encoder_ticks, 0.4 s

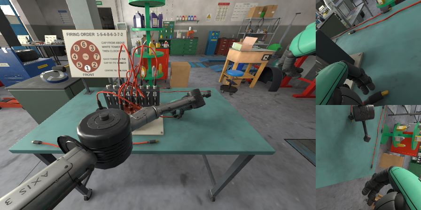R joints 153 76 -97 119 84 -99 -20, 448 -364 1145, 22 -68 -70, 77 56 -31, 24, tips 15 28 124, 23 66 125, 7 66 125, -10 40 66, -21 39 60. L joints 96 -18 -93 37 43 -82 93, 668 -105 823, 11 1 -99, -85 -52 -10, 24, tips 15 -27 124, 23 -66 125, 7 -66 125, -10 -40 66, -22 -39 60. Torso joints 167. Base. Head 0 22. Camera 194 0 1225, 82 0 -57, 0 -100 0
3791,2916,940,3401,3007,925,1826,24,15,28,124,23,66,125,7,66,125,-10,40,66,-21,39,60,3137,1845,991,2473,2538,1121,3111,24,15,-27,124,23,-66,125,7,-66,125,-10,-40,66,-22,-39,60,167,0,0,2048,2048,2299

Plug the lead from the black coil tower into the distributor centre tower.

3791,2916,940,3401,3007,925,1825,24,15,28,124,23,66,125,7,66,125,-10,40,66,-21,39,60,3132,1845,989,2475,2535,1124,3113,23,15,-27,124,23,-66,125,7,-66,125,-10,-40,66,-21,-39,59,167,0,0,2048,2049,2300
